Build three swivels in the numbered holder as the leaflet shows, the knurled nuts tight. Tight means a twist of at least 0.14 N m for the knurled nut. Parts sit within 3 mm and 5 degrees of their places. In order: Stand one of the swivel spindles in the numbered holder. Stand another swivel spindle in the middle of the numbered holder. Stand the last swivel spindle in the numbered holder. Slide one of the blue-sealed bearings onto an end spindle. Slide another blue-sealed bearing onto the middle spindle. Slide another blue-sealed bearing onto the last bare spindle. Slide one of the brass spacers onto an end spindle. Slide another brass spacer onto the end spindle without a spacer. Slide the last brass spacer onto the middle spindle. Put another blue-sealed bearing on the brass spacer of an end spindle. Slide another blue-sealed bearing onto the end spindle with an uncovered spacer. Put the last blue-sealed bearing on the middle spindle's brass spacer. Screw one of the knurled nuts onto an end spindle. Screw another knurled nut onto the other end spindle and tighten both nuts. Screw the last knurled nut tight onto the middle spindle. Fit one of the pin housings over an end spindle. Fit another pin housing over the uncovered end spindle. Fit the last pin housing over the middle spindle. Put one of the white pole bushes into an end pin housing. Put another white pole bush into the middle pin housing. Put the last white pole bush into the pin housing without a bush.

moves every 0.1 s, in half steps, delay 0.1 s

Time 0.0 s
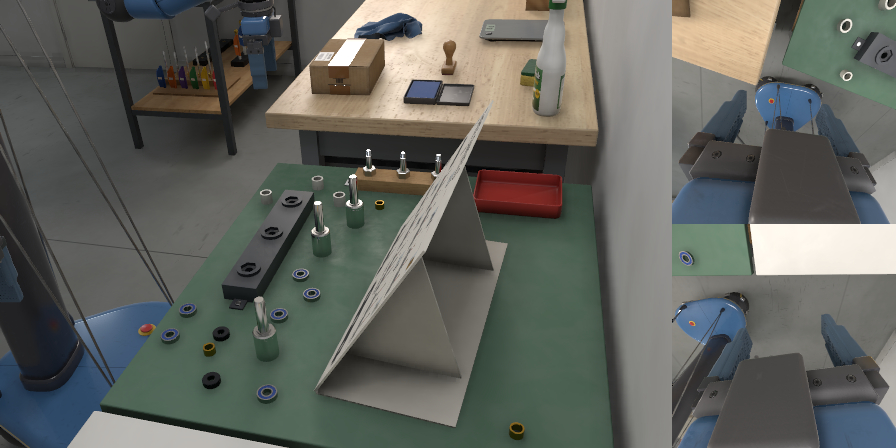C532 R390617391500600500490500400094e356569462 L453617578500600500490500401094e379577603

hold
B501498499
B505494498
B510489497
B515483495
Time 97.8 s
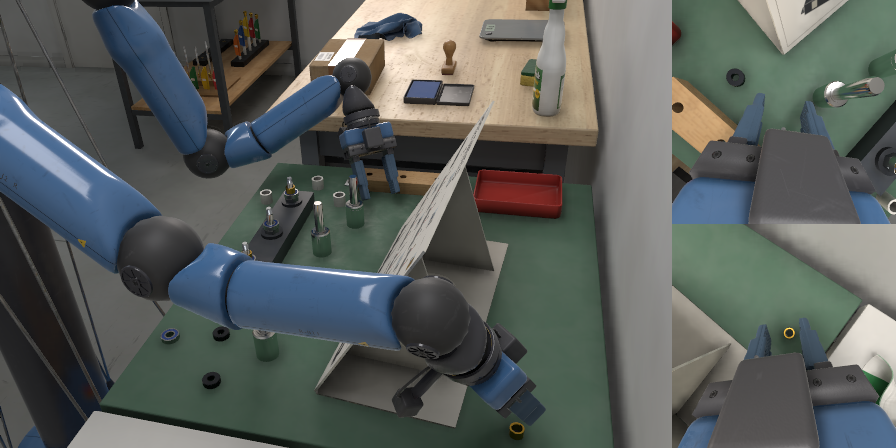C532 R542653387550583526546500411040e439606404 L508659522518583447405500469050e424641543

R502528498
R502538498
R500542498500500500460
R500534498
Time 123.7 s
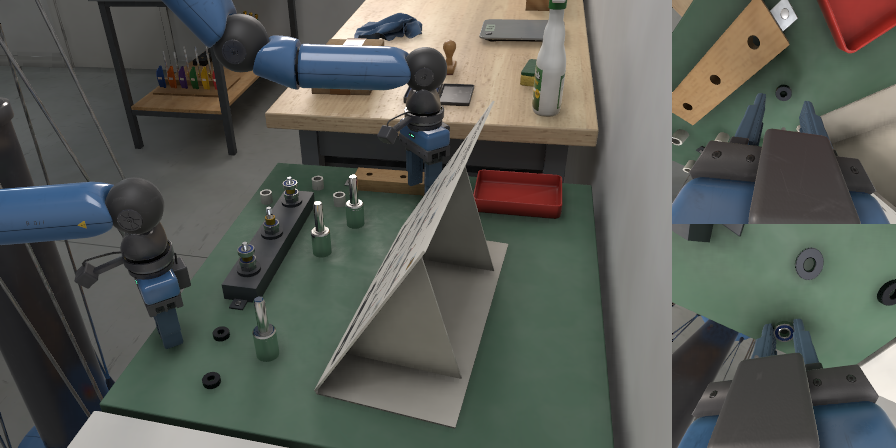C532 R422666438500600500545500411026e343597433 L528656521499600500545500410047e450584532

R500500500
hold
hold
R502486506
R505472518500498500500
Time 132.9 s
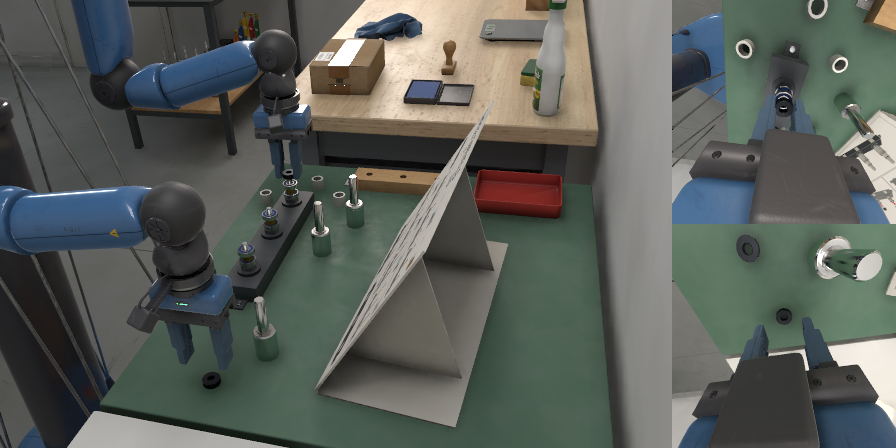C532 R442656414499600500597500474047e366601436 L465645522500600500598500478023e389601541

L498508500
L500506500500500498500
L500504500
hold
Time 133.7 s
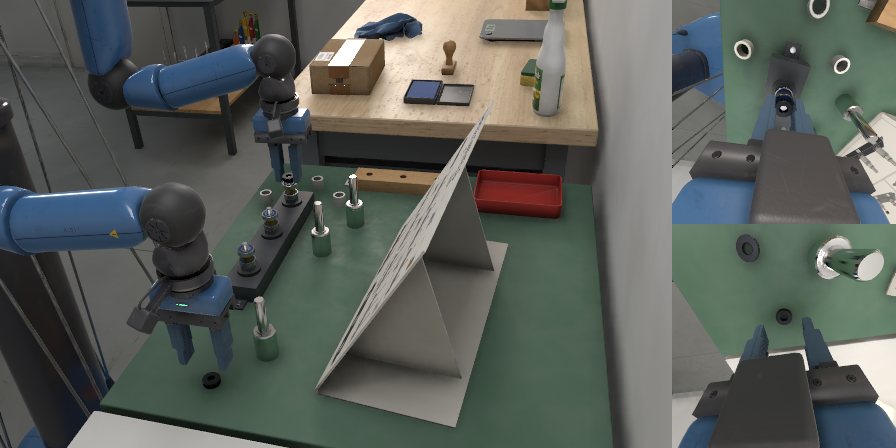C532 R442657414499600500597501474047e366601436 L465646522500600500598500478023e389601541

R500542502500500498460
R500532500500500498460
R500520500500500500460
R502508500
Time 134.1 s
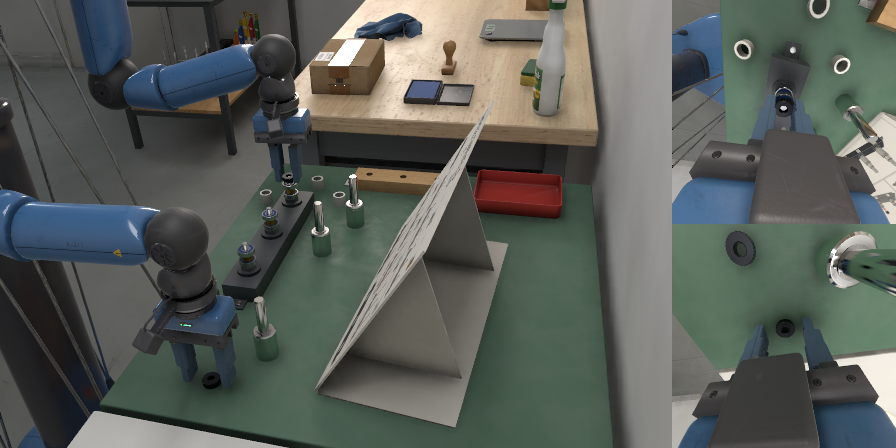C532 R442664414500600500597500474047e365601436 L465646522500600500598500478023e389601541

hold
R500500500500500500465
R500500500
hold
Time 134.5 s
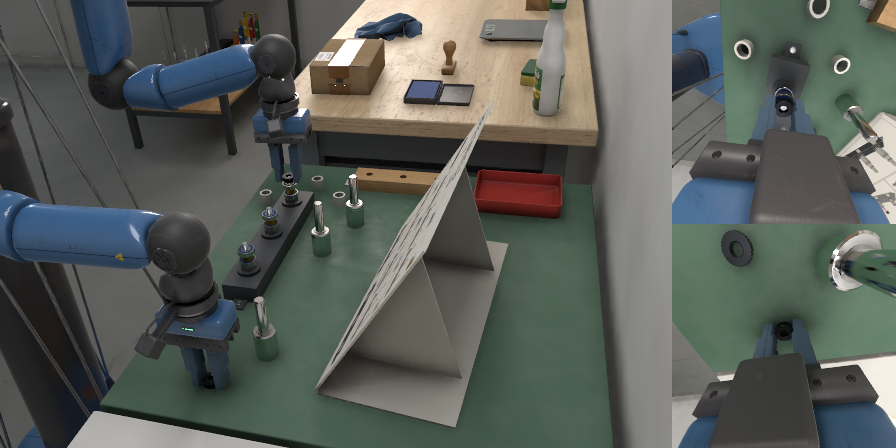C532 R442666414500600500597500475023e365601436 L465646522500600500598500478023e389601541

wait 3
R502482504500496500500
R503464512500490500500
R504452536500482500500
R509446560500474500500
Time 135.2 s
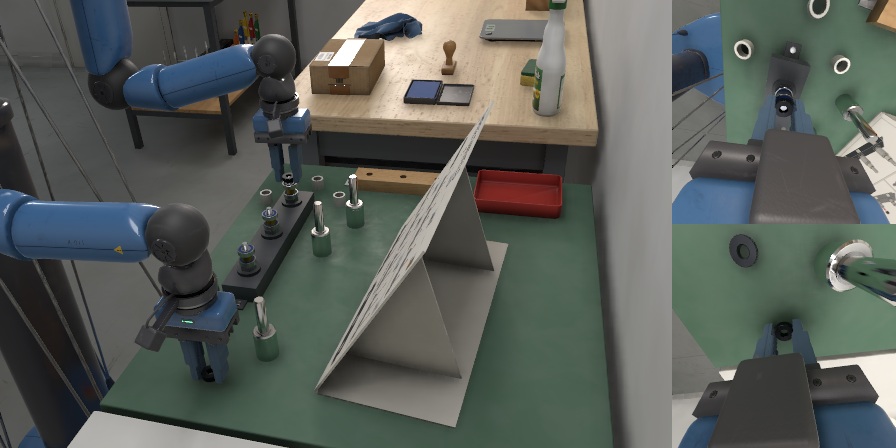C532 R442662415500600500598500478023e365601436 L465646522500600500598500478023e389601541

R512450581500468500500
R516458595502466500500
R517464601502466502500
R517468603502466502500
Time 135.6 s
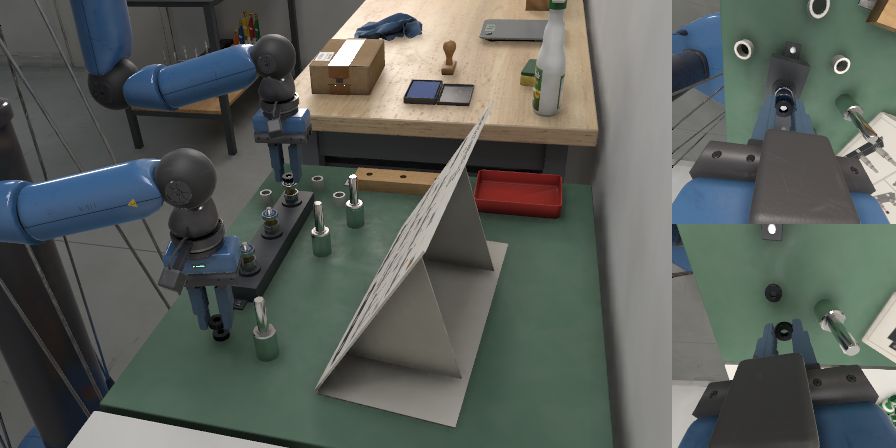C532 R444651432501600499600499501023e365601435 L465646522500600500598500478023e389601541

R515472605502466500500
R515474605502466500500
R516478597502468500500
R514484585502472500500
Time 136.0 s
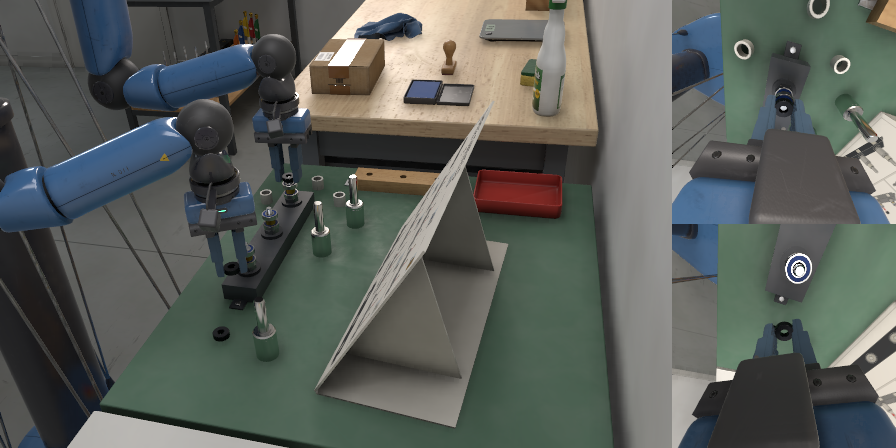C532 R448645455500600499596500526023e372601435 L465646522500600500598500478023e389601541

R511494561502480500500
R508502538502488500500
R503504518502494500500
R502502506500498500500
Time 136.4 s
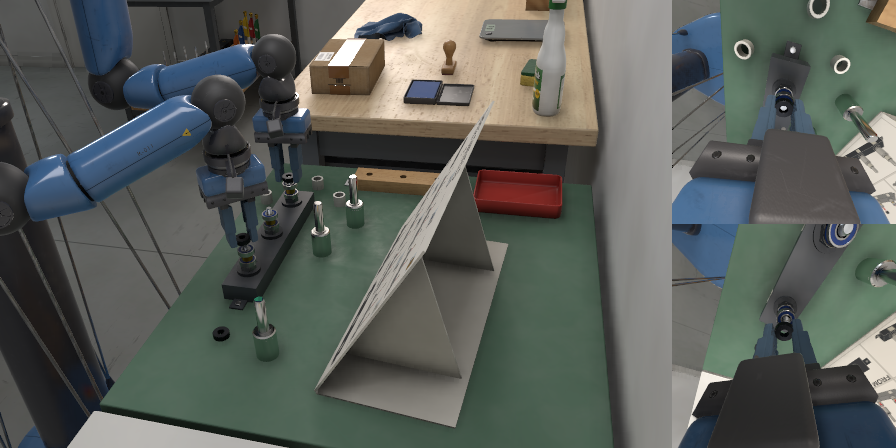C532 R450643468500600500591500541023e378601438 L465646522500600500598500478023e389601541

hold
hold
hold
R500502500
R500506500
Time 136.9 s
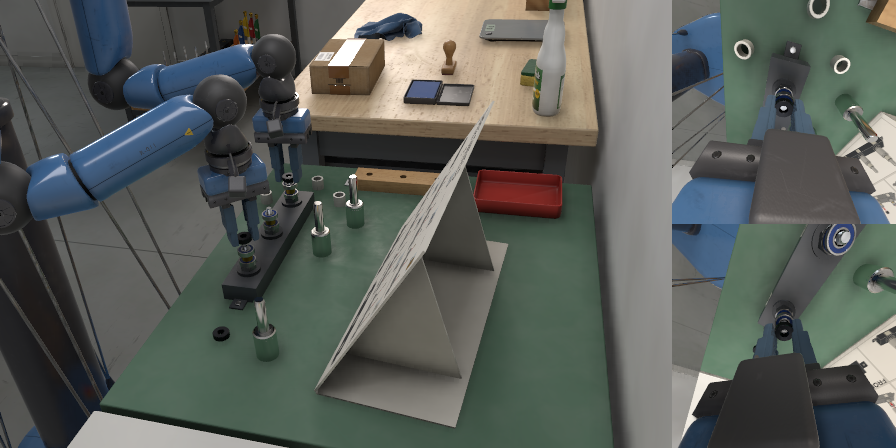C532 R450644469500600500591500542023e378601438 L465646522500600500598500478023e389601541

R500510500
R502508500
R502508500
R500508500
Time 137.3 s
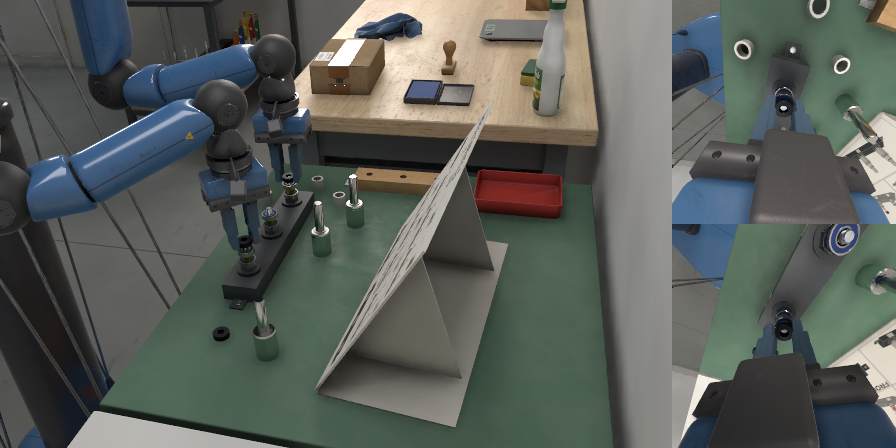C532 R450646469500600500591500542023e378601438 L465646522500600500598500478023e389601541

hold
hold
R500502500500524500500 L500502500500524500500
R500502500500552500500 L500502500500552500500
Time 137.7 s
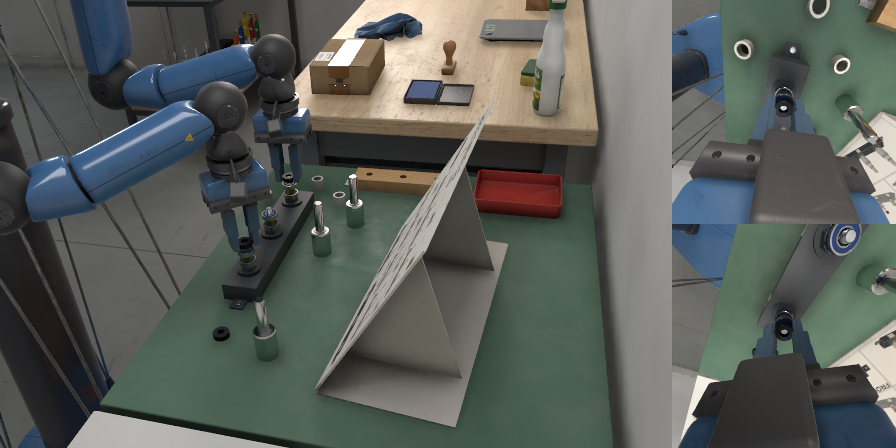C532 R450646469500600500592500540023e378601438 L465646522500600500597500476023e389601541

R500502500500578500500 L500504500500578500500
R500502500500598500500 L500504500500598500500
R500502500500606500500 L500504500500606500500
R500502500500608500500 L500504500500608500500
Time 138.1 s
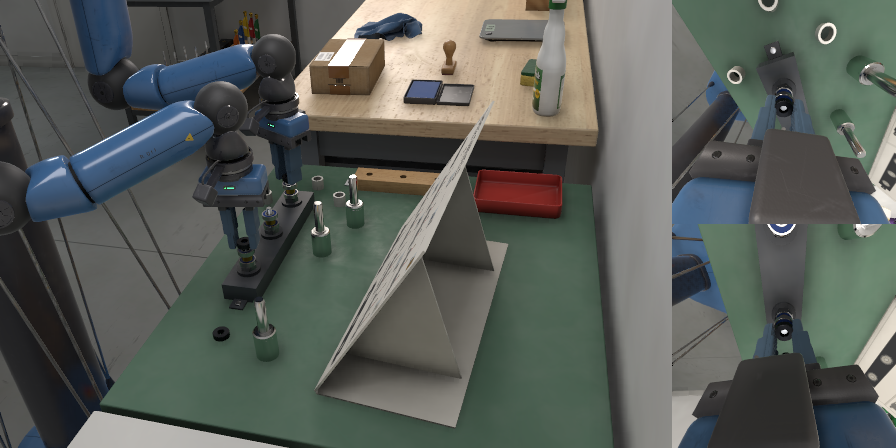C532 R450646469500600500598500478023e378601438 L465646522500600500564499424023e389601541

R500502500500608500500 L500504502500610500500
R500502500500608500500 L500504502502608500500
R500502500500608500500 L500504500502608500500
R500502500500608500500 L500504502502608500500
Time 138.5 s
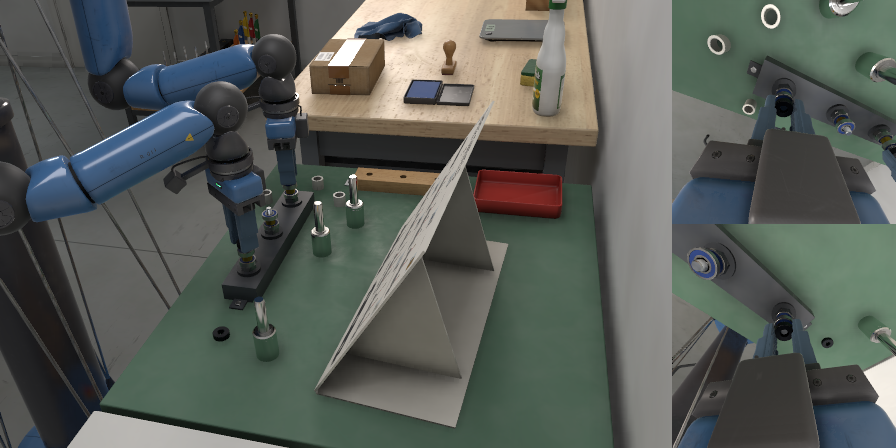C532 R450646469500600500559500420023e378601438 L465646522500600500499500400023e389601541

R500502500500608500500 L500504502500608500500
R500502500500606500500 L500504502500608500500
R500502500500608500500 L500504502500608498500
R500502500500608500500 L500504502502608498500
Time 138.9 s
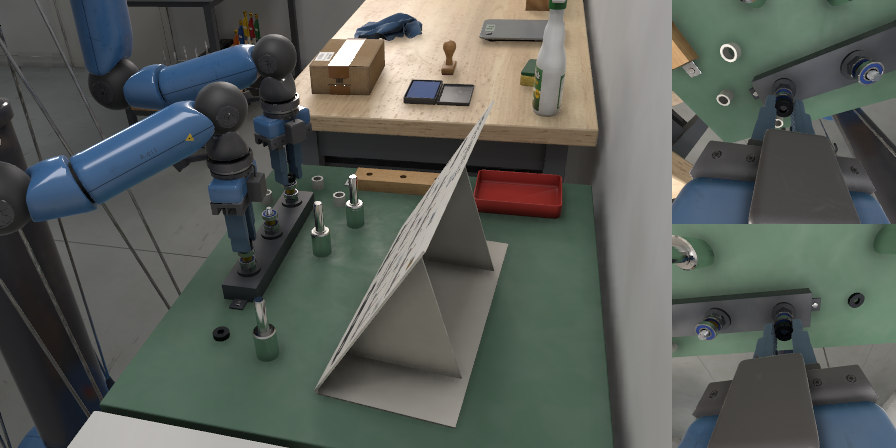C532 R450646469500600500473500404023e378601438 L465646522500600499420500441023e389601541

R502502500500606500500 L502504500502608500500
R502502500500608500500 L502504500502608500500
R500502500500608500500 L502504502500608500500
R500502500500606500500 L500504502500608498500
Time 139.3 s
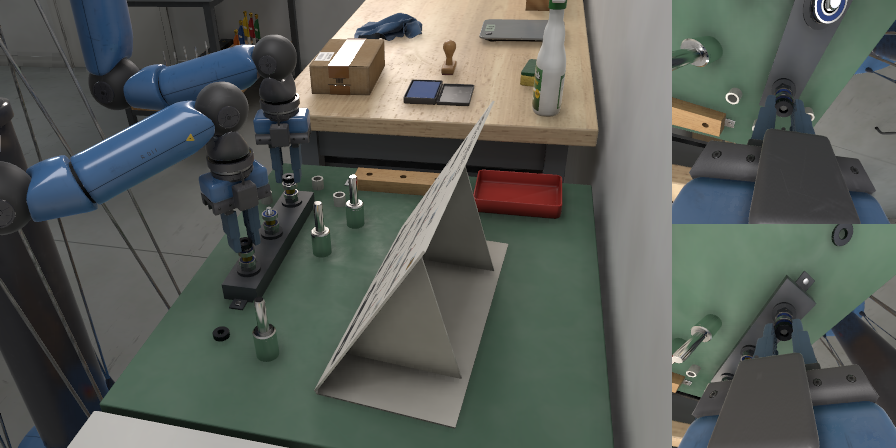C532 R450646469500600500411500454023e378601438 L465646522500600500402500517023e389601541

R502502500500606500500 L500504502500608498500
R502502500500606500500 L502504500500608500500
R502502500500608500500 L502504500500608500500
R502504500500604500510 L502504500500604500510
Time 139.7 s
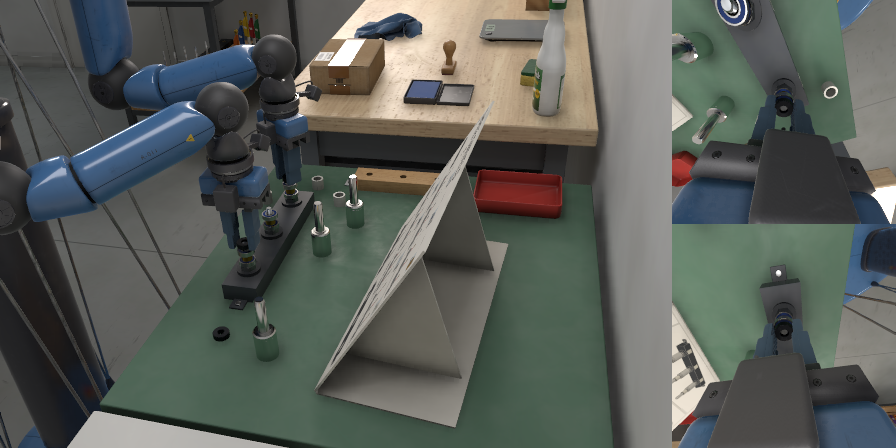C532 R450646469500600500406500533023e378601438 L465646522500600500445500583023e389601541

R502504500500586500500 L500504500500588498500
R502504500500564500500 L500504500500566498500
R502504500500536500500 L502504502500536500500
R502504500500508498500 L502500500500508500500
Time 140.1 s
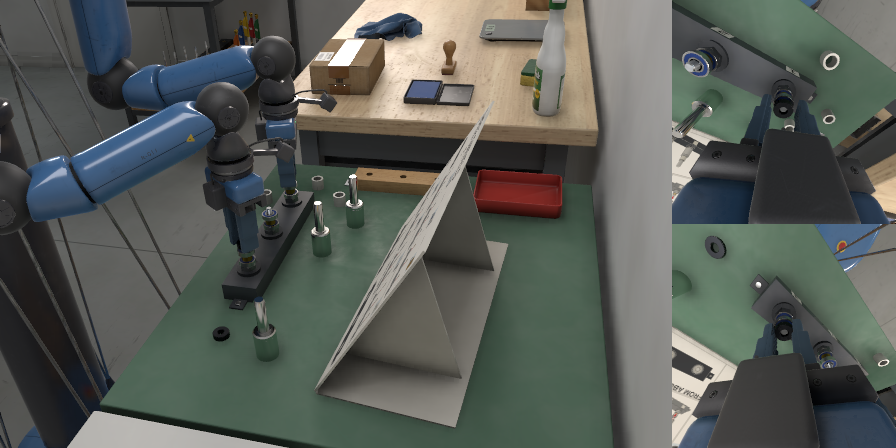C532 R450646469499600500437499578023e378601438 L465647522500600500497500600033e388601542

R500500500500476498500 L502498500500476500500
R498498500500448500500 L500498500500448500500
R498498500500422500500 L498500500500422500500
R500500500500402500500 L498500500500402500500
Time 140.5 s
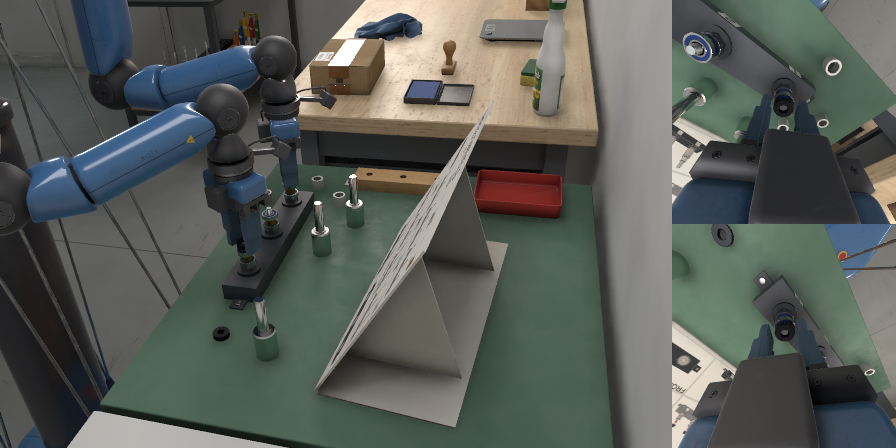C532 R450647469500600500421500562033e378601438 L465647522500600500474500597033e389601541

R500500500500392500500 L500500500500394500500
R500500500500390500500 L500500500498392500500
R500500500500392500500 L500500500498392500500
R500500500500392500500 L500500500500392500500
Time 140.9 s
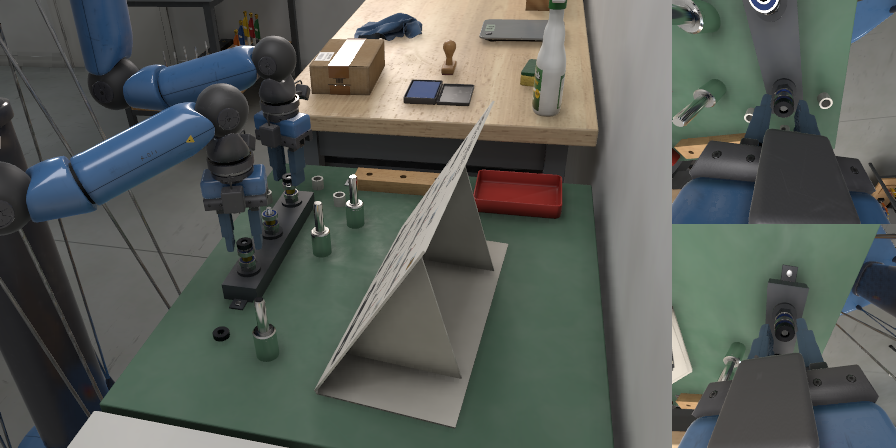C532 R450647469500600500401500485033e378601438 L465647522500600500413501549033e388601542

R500498500500392500500 L500498500500392502500
R500498500500392500500 L500498500500392502500
R500500500500392500500 L500500500500390500500
R500500500500392500500 L500500500500392500500
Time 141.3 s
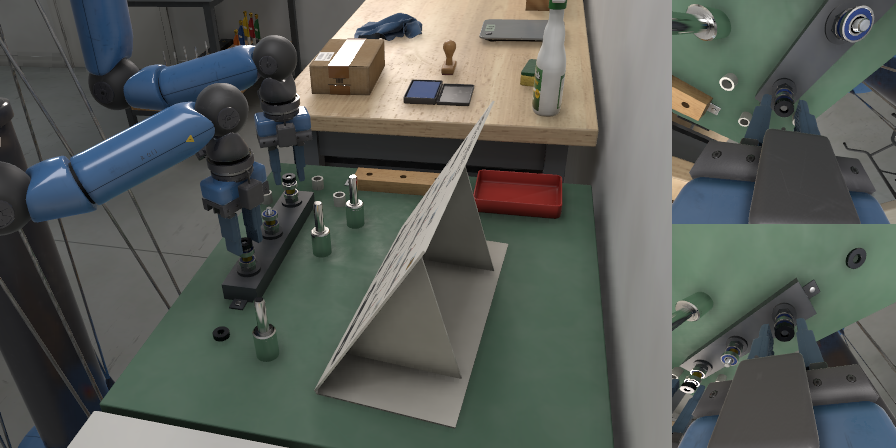C532 R450647469500600500444500417033e378601438 L465647522500600500405500469033e389601541

R500500500500392500500 L500500500500392500500
R500500500500392500500 L500500500500392500500
R500500500500390500500 L500500500500390500500
R500500500500390500500 L500500500498390500500
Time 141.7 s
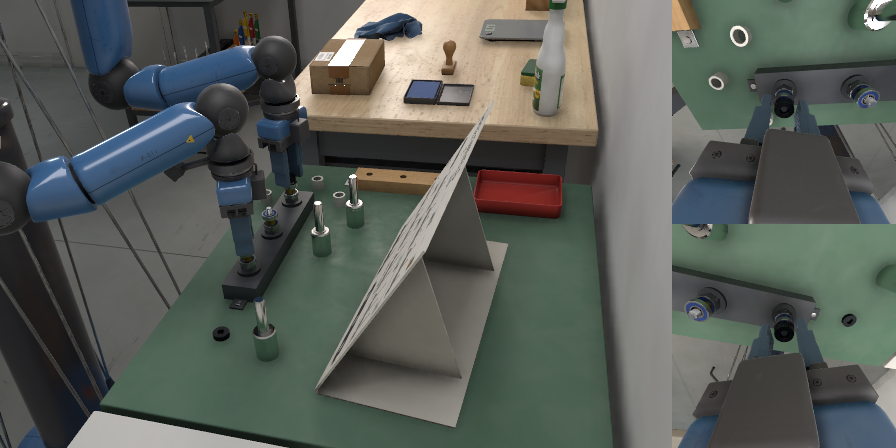C532 R450647469500600500512500401033e378601438 L465647522500600500450500414033e389601541

R500500500500392500500 L500500500498392500500
R500500500500392500500 L498500500500392500500
R500500500500392500500 L498500500500392500500
R500498500500392500500 L500500500500392500500
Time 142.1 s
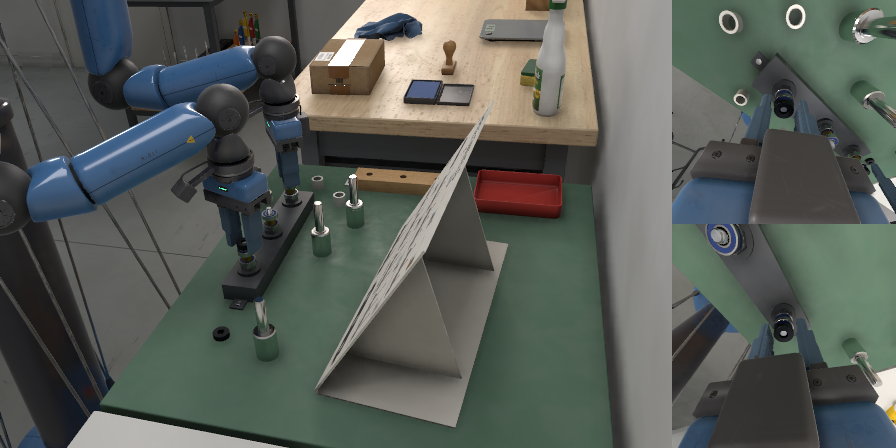C532 R450647469500600500582500442033e378601438 L465647522500600500530500405033e388601542

R500498500500392500500 L500498500498392500500
R500500500500392500500 L500498500498392500500
R498500500500390500500 L500500500500390500500
R500500500500392498500 L500500500500392502500
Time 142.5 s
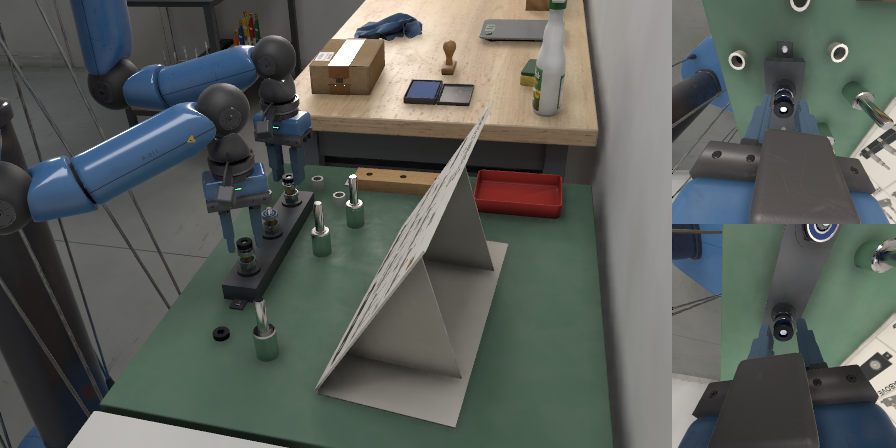C532 R450647469499600500595501531033e378601438 L465647522500600500594500467033e388601542

R500500500500392498500 L500500500500392500500
R500500500500390500500 L500500500500390500500
R500500500500392500500 L500500500500392500500
R500500500500396500467 L500500500500396500467
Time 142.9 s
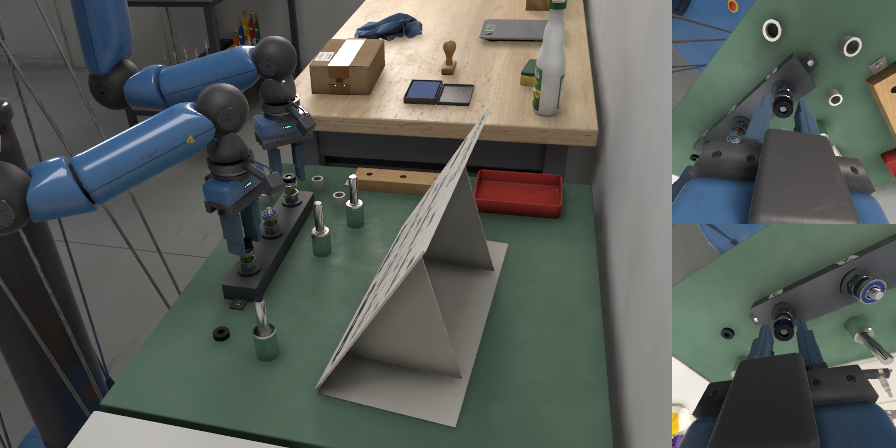C532 R450647469500600500541500591033e378601438 L465647522500600500588500548033e389601541

R498498500500412500500 L500500500500412500500
R500498500500434500500 L500500500500434500500
R500500500500464500500 L500498500500464500500
hold
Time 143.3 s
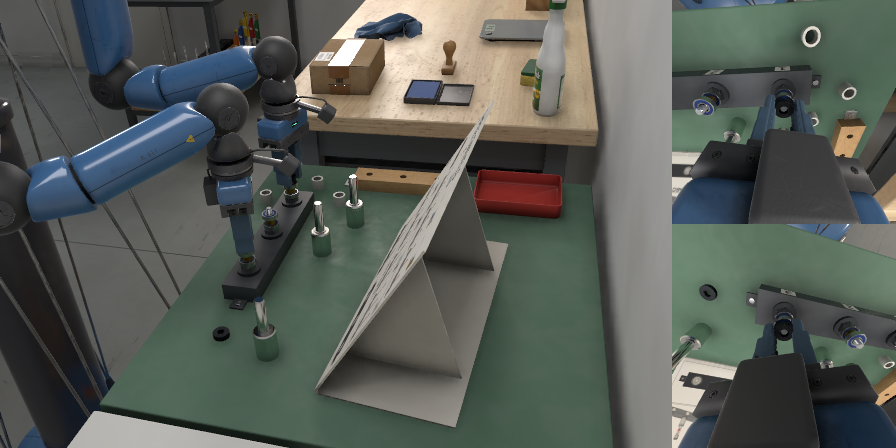C532 R450647469500600500483500599024e378601438 L465647522500600500547500589024e389601541

hold
hold
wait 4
L498498500
hold
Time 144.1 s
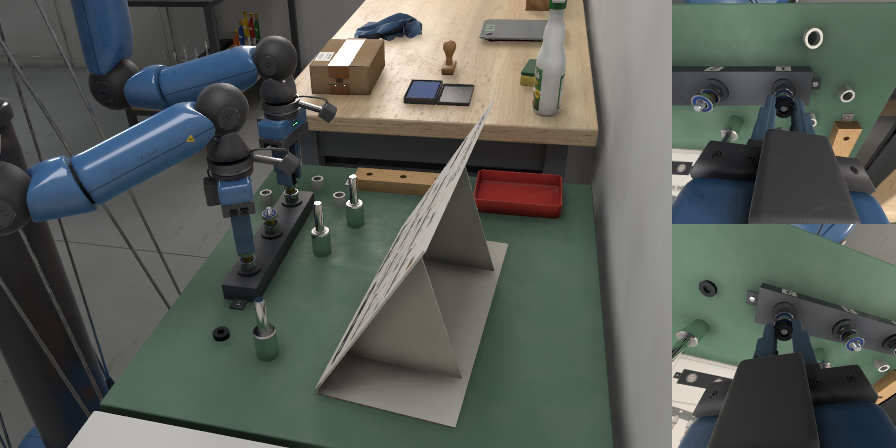C532 R450647469500600500482500598023e378601438 L465647522500600500545500589024e389601541

hold
R500500500500524500500 L500498500500524500500
R500500500500554500500 L500498500500554500500
R500500500500580500500 L500498500500580500500
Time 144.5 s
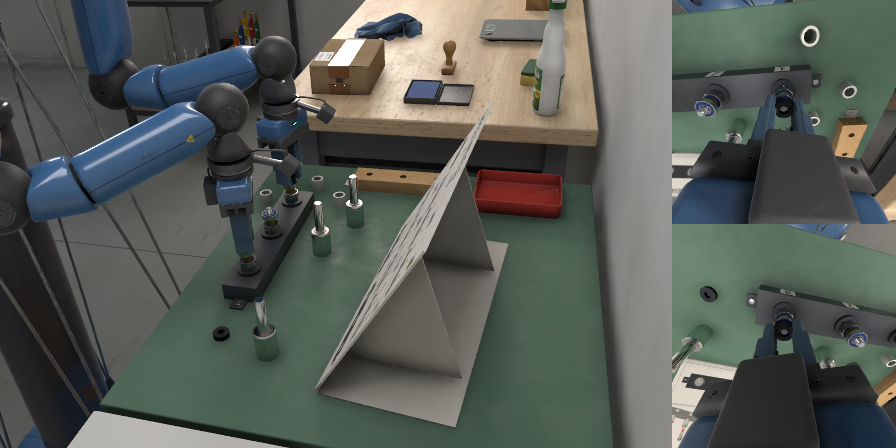C532 R450647469500600500495500600023e378601438 L465647522500600500557500582024e389601541

R500500500500598500500 L500498500500598500500
R500500500500606500500 L500498500500606500500
R500500500500608500500 L498498500500608500500
R500500502500608500500 L498498500500608500500
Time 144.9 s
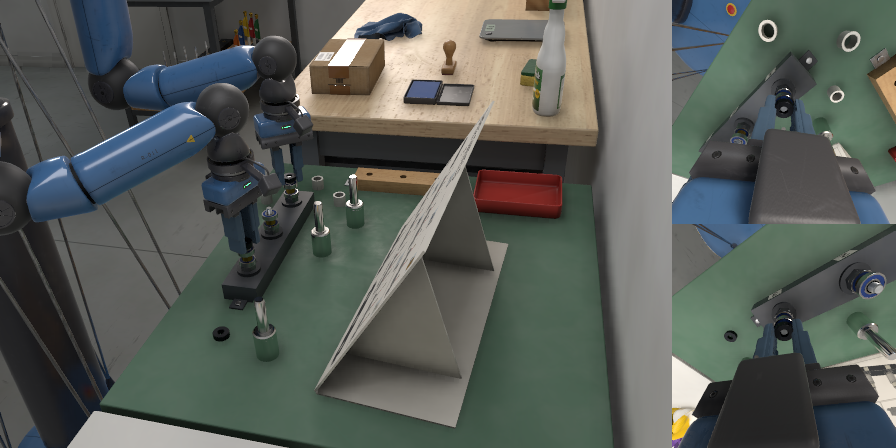C532 R450647469500600500564500577023e378601438 L465647522500600500597500522024e388601541

R500500502500608500500 L498498502500608500500
R500500502500610498500 L500498502502610500500
R500502500500610498500 L500498500502608500500
R500500500500608500500 L500498500502608500500
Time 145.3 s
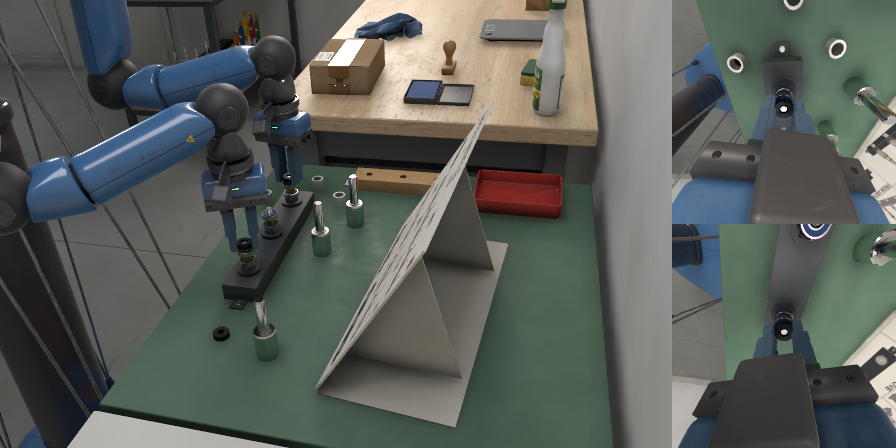C532 R450647469500600500600500505023e378601438 L465647522501600500582499443024e388601542

R502500502500608500500 L500498502500610500500
R502500502500608500500 L500498502502608500500
R502502500500608498500 L500500502502608500500
R500502500500608498500 L500500502502610500500
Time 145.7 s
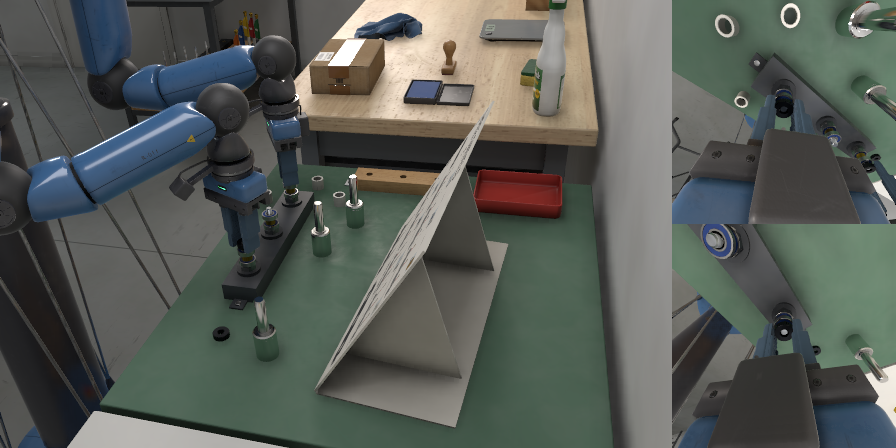C532 R450647469499600500571500430023e378601438 L465647522501600499514499401024e388601542

R500502500500608500500 L500500502502608500500
R502502500500610500500 L500500502502608500500
R502502500500610500500 L500500502502610500500
R500502500500608500500 L500500502502608500500
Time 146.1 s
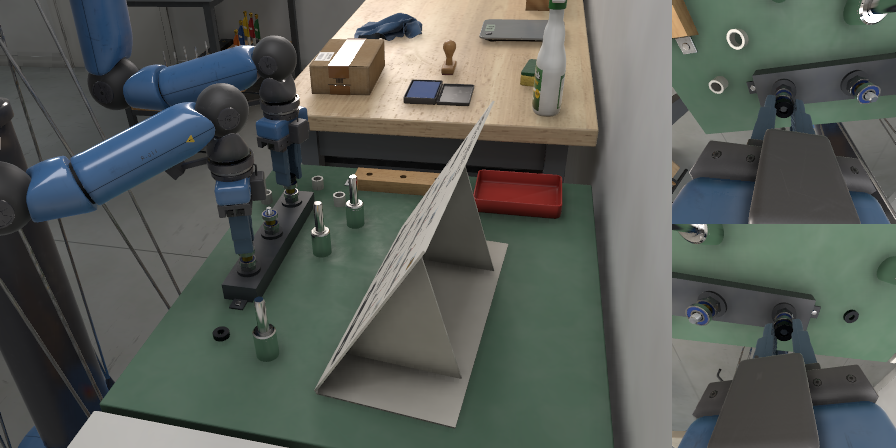C532 R450647469500600500496500400023e378601438 L465647522500600499436499423024e388601541

R500502500500608500500 L500500500502608498500
R500502500500608500500 L500498500502608498500
R500502500500610500500 L500498500500608500500
R500502500500610500500 L500498500500610500500
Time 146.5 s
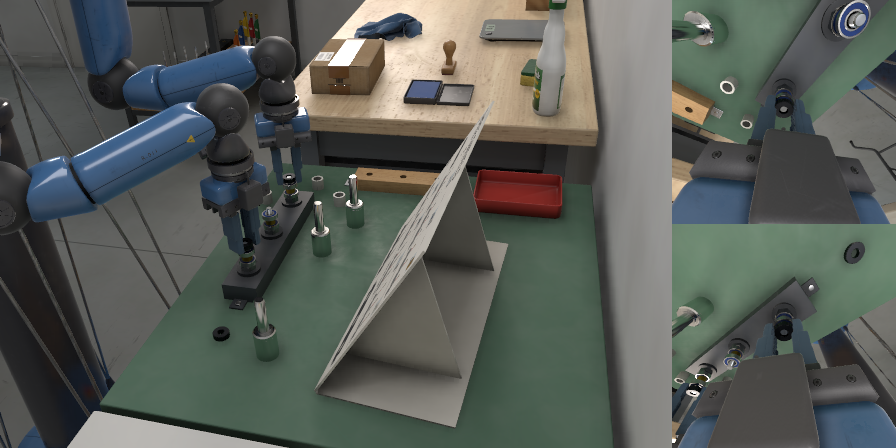C532 R450647469500600500424500435023e378601438 L465647522500600500400500494024e388601542

R500502500500608498500 L500498500500610500500
R500502500500608498500 L500498500500608500500
R502502500500608500500 L500498500500608500500
R502502500500608500500 L500498500500608498500
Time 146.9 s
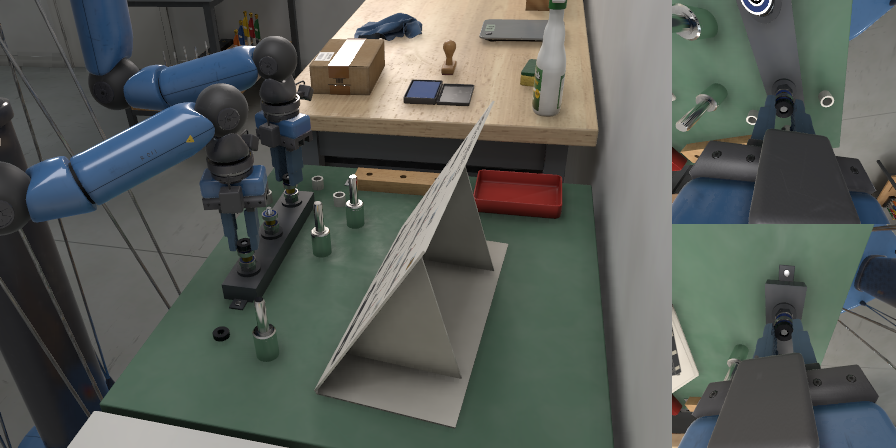C532 R450647469500600500401500512023e378601438 L465647522500600499428500570024e389601541

R500502500500606498510 L500500500500606498510
R500502500500588498500 L500500500502588500500
R500500500500566500500 L500498502502566500500
R500500500500536500500 L500498502500536500500
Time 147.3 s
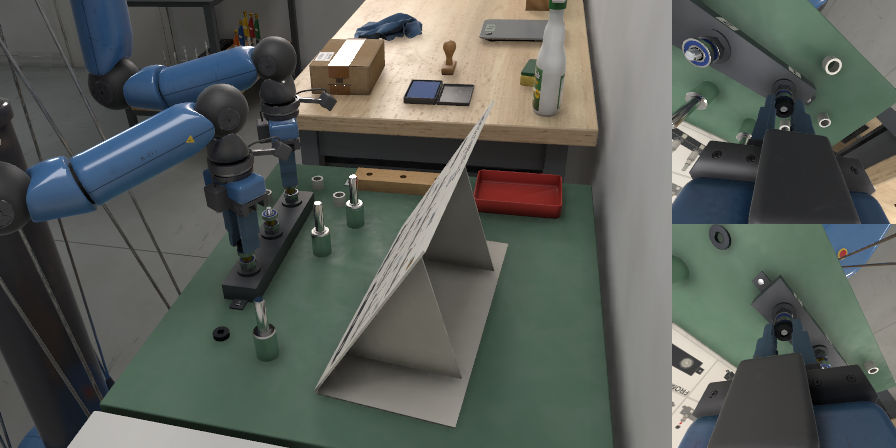C532 R450647469500600500433500574024e378601438 L465647522500600500492500600024e389601541

R500500500500508500500 L500498502500506500500
R500500500500476500500 L498500500500476500500
R500500500500448500500 L498500500500448500500
R500500500500422500500 L500500500500422500500
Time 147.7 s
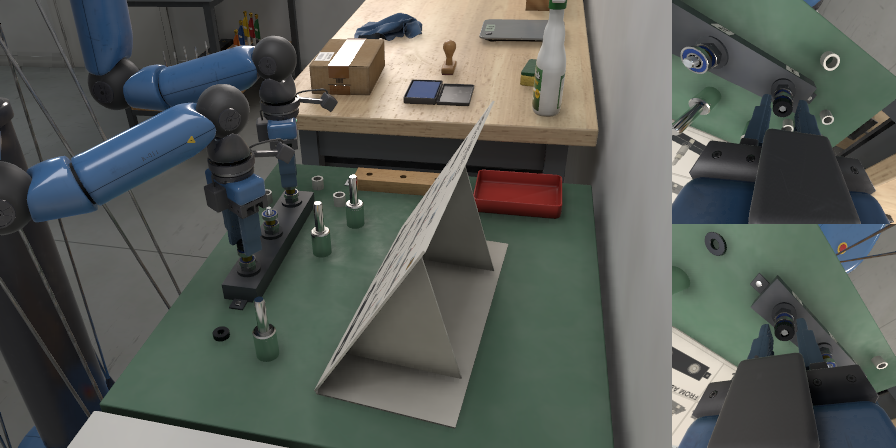C532 R450647469500600500435500576033e378601438 L465647522500600500494500600034e388601542

R500500500500400500500 L500500500500402500500
R500500500500392500500 L500500500500394500500
R500498500500392500500 L500500500500392500500
R498498500500392500500 L500498500500390500500
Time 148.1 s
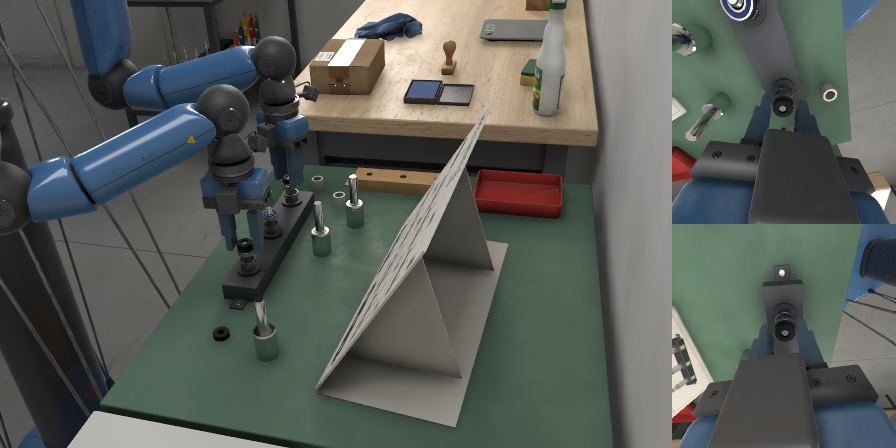C532 R450647469500600500401500516033e378601438 L465647522500600500432500573034e388601542

R498500500500392500500 L500498500498392500500
R500500500500392500500 L500500500498392500500
R500500500500392500500 L500500500500392502500
R500500500500392500500 L500500500500392502500
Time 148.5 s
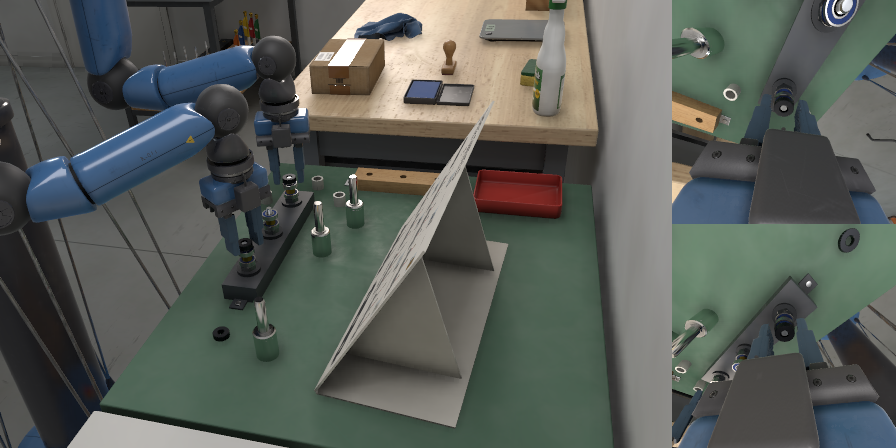C532 R450647469500600500421500438033e378601438 L465647522501600500400501499034e388601542

R500500500500392500500 L500500498500392500500
R500498500500392500500 L500500500500392500500
R500498500500392500500 L500498500500392500500
R500500500500392502500 L500500500500390500500
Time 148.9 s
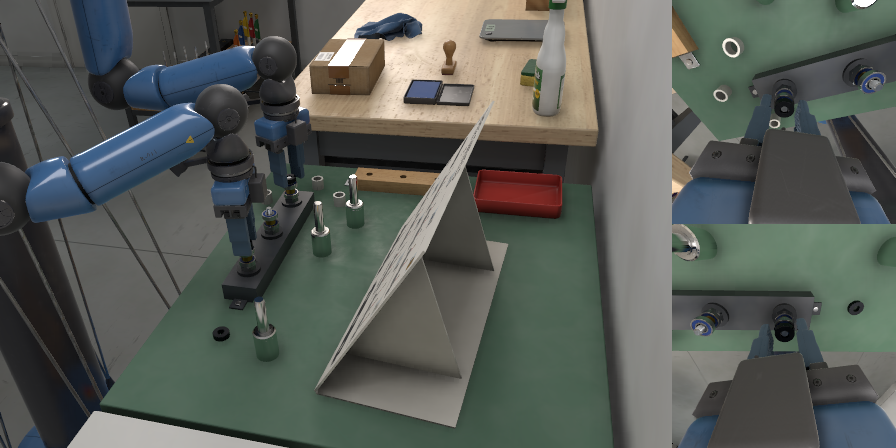C532 R450647469500600500502500400033e378601438 L465647522500600500441500419034e388601542

R500500500500390500500 L500500500500390500500
R500500500500390500500 L500500500498392500500
R500500500500392500500 L500498500498392500500
R500500500500392500500 L498500500500392500500
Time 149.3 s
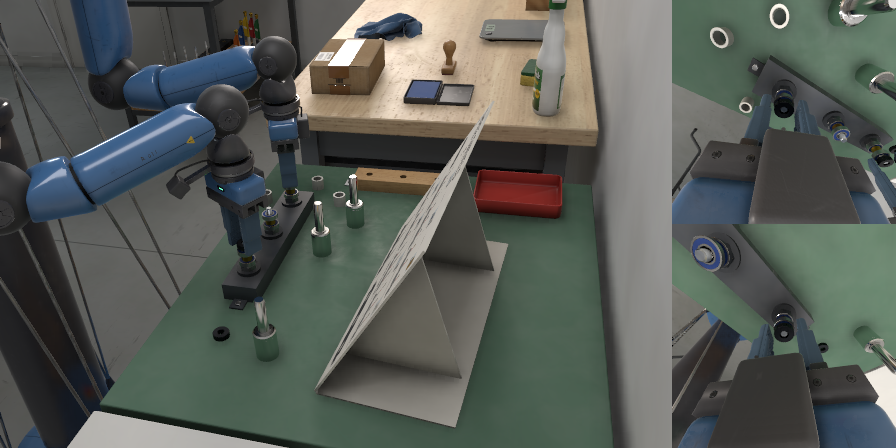C532 R450647469500600500576500434033e378601438 L465647522500600500520500402034e388601541

R500500500500392500500 L498500500500392500500
R500498500500392500500 L500500500500392500500
R500498500500390500500 L500498500498390500500
R500500500500392498500 L500500500498392500500
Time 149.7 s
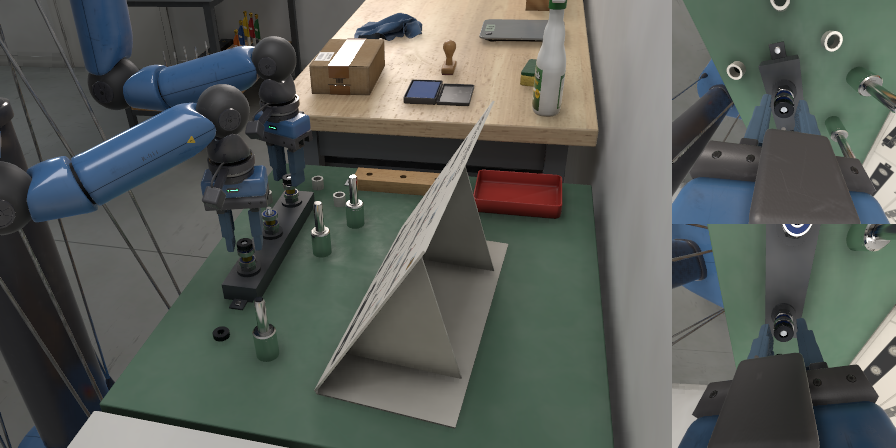C532 R450647469500600500599500511033e378601438 L465647522500600500586500448034e388601542

R500500500500392498500 L500500500500392500500
R498500500500392500500 L500498500500392500500
R500500500500392500500 L500498500500392500500
R500500500500390500500 L500500500500390500500
